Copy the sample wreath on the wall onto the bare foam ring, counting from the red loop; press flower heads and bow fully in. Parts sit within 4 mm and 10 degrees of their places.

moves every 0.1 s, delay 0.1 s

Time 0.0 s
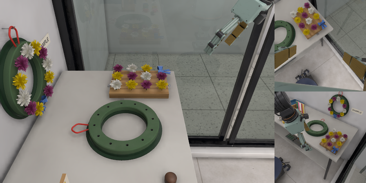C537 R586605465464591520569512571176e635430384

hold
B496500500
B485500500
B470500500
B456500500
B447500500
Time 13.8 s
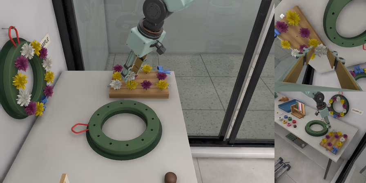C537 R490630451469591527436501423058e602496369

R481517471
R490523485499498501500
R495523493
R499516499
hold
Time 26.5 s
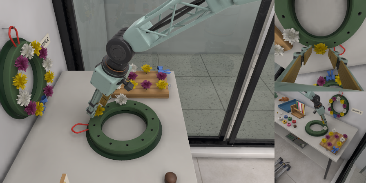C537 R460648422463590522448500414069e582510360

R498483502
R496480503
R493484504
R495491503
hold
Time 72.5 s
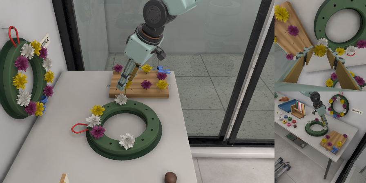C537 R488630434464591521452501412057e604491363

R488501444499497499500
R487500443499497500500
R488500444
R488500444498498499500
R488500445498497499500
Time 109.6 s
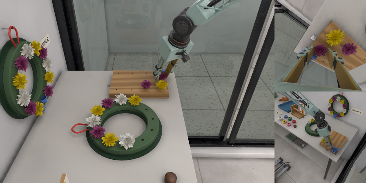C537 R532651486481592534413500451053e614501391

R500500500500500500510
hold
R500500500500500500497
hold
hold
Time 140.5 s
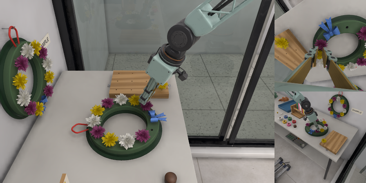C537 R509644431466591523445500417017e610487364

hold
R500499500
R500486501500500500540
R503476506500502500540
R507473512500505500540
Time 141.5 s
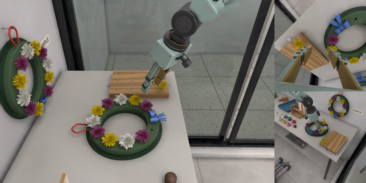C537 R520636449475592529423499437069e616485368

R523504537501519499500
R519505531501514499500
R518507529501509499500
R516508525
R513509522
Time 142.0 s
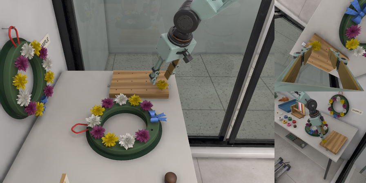C537 R529639463481592533413499451069e617489375

R508506513
R503502505
hold
hold
R499508500
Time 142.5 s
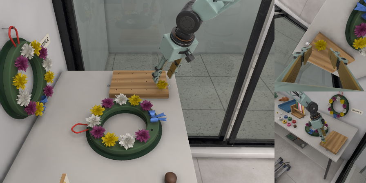C537 R531641467481592534413500451069e617489377

R498516500
R498521501
R499518500
R500515500
R500514500
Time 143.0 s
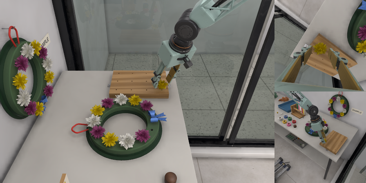C537 R530649467481592534413500451069e613494380

hold
hold
R500500500
R500501500500500500488
hold
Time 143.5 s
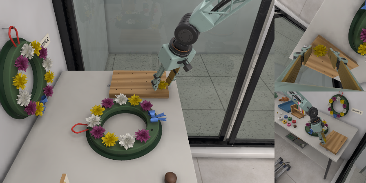C537 R530651467481592534413500451069e613494380

hold
hold
R500500500
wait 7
R500500500500500500497
R500500500500500500490
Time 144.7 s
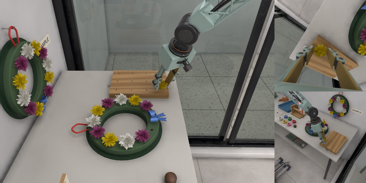C537 R531651467481592534413500451057e613494380

R500500500500500500490
hold
R500500500500500500505
R500500500500500500505
hold
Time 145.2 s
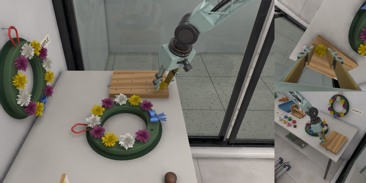C537 R531651467481592534413500451057e613494380

hold
hold
R500490500
R500478500
R500465498
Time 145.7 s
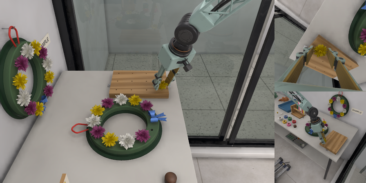C537 R530649467481592534413500451057e614492379

R499461496
R497464489500501500500
R494470481500503500500
R493482472500508500500
R491490466500513499500
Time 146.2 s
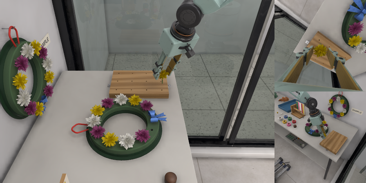C537 R529631460482592535410499456057e619484370

R489498458500516499500
R487500451500517499500
R487500447500517500500
R486500446499517500500
R486501446499516499500
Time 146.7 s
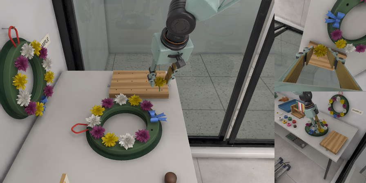C537 R523630438492592539402499481057e612482355

R486501446499516499500
R486501446499516499500
R487501447499516500500
R489502454498516499500
R491504462498515499500
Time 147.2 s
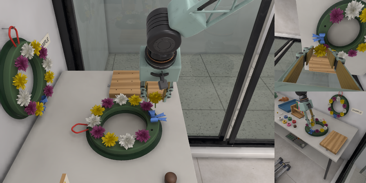C537 R517630408504592540401499512057e603484341

R492511473498510500500
R495519479
R498523489
R499522495
R500514499499500500500
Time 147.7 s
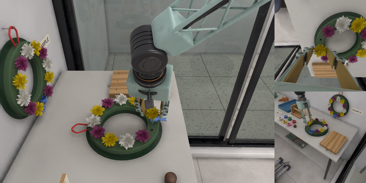C537 R514637399508592539402500521057e596489338

hold
R500500500
hold
R499501500500500500497
R500506501500500500508
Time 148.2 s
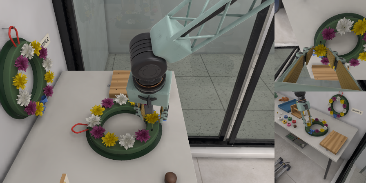C537 R514640399508592538402500521058e596489339

R499512502
R500514502
R500513500
R501512500
R500513500
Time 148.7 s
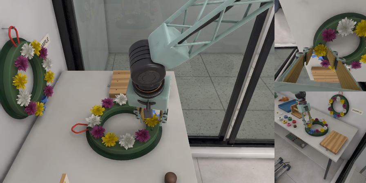C537 R514646399508592538402500521058e593492340

R501508500
R500503499
hold
hold
hold
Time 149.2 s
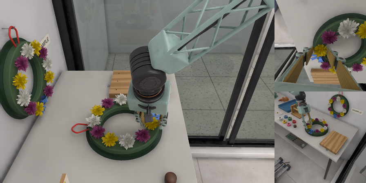C537 R514648399508592538402500521058e592493340

hold
R500500500500500500511
hold
hold
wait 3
R501495501
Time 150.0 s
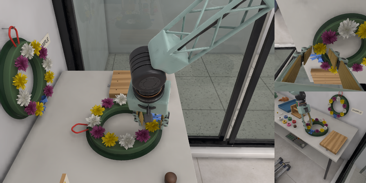C537 R514648399508592538402500521069e592493340

R501487502
R501481504
R502482506
R502488507
R501494504
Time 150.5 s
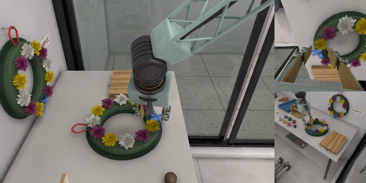C537 R515641401508592538402500521069e596490340

hold
R499500500
R500500500500500500460
R500500500500500500460
R500500500500500500460
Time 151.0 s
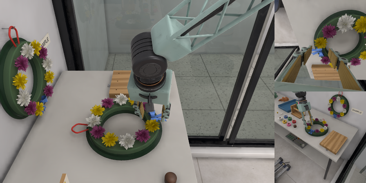C537 R515641402508592538402500521060e596489340

R500500500500500500460
R500500500500500500471
hold
hold
hold
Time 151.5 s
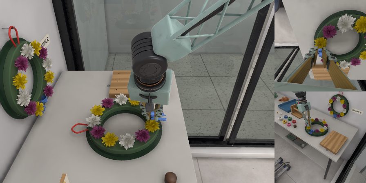C537 R515641402508592538402500521018e596489340

R500503500
R500509500
R500513500
R500512500
R500509500
R500511501
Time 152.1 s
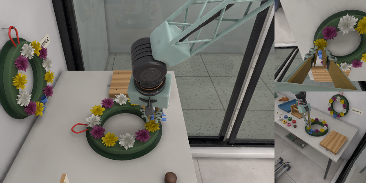C537 R515644402508592538402500521018e594491341

R500512501
hold
R500512500
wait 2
R500499501
R500484500500500500540
R502464498500500500540
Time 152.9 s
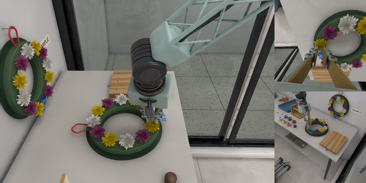C537 R515643402509592538402501521018e595491341

R504448495500500501540
R508446489500500500540
R511451485500500500540
R511462485500500499540
R509473488500501499540
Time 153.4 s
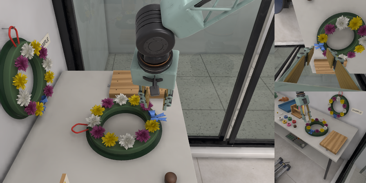C537 R518619397507592538402499521066e609478334

R504487493500501499526
hold
hold
hold
hold
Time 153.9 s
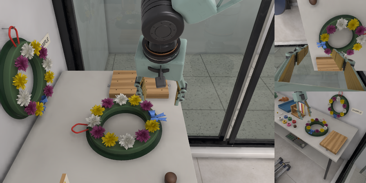C537 R520614395508592538402499522099e611477333

hold
hold
hold
hold
hold
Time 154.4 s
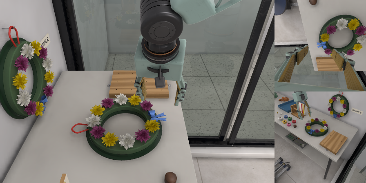C537 R520614395508592538402500522099e611477333

hold
hold
hold
hold
hold
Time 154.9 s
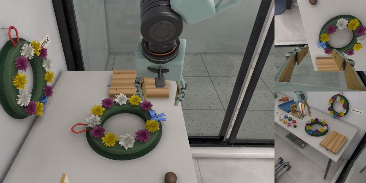C537 R520614395508592538402500522099e611477333

done
